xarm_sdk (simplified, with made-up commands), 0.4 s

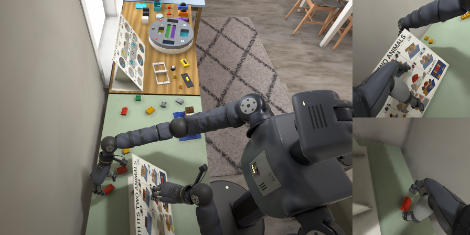R 673 -203 58, -14 18 -97, 79 61 0, 59, tips 15 9 124, 24 83 125, 6 84 125, -10 40 66, -21 39 60. L 421 -60 202, 0 0 -100, -82 57 0, 96, tips 15 12 123, 21 -106 124, 4 -106 125, -13 -107 122, -28 -104 102. Base. Camera 533 179 1159, -20 -52 -83, -96 25 8
right.set_servo_cartesian([672.9, -203.2, 57.8, 179.8, -13.0, 127.5])
right.set_gripper_position(523)
right.move_thumb(14.8, 9.4, 124.0)
right.move_index(24.0, 83.2, 125.1)
right.move_middle(6.3, 83.8, 125.3)
right.move_ring(-10.0, 40.1, 65.9)
right.move_little(-21.1, 38.8, 59.6)
left.set_servo_cartesian([420.5, -60.5, 201.7, -180.0, 0.0, -124.8])
left.set_gripper_position(850)
left.move_thumb(15.1, 12.0, 123.1)
left.move_index(21.1, -105.7, 124.2)
left.move_middle(4.0, -106.2, 125.3)
left.move_ring(-12.5, -106.9, 121.6)
left.move_little(-28.1, -104.4, 102.2)
base.move(0.0, 0.0, 0.0)

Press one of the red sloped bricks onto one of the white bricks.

right.set_servo_cartesian([675.2, -203.3, 39.7, 180.1, -13.0, 126.8])
right.move_thumb(14.9, 8.8, 124.2)
right.move_middle(6.3, 83.7, 124.9)
right.move_ring(-10.1, 40.7, 65.2)
right.move_little(-20.7, 38.8, 59.6)
